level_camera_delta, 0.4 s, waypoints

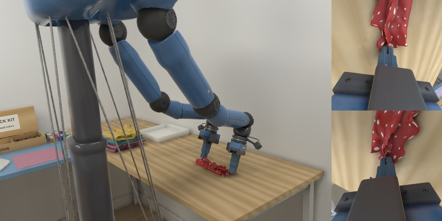R 252 546 1257, -30 93 -22, 48 35 80, 2. L 151 543 1454, -34 91 -25, -88 -40 -26, 2. Base. Camera 1368, -1 20 98, 100 7 0

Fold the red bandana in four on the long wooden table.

R500499501502504496499 L500500499504497495498 B500500500
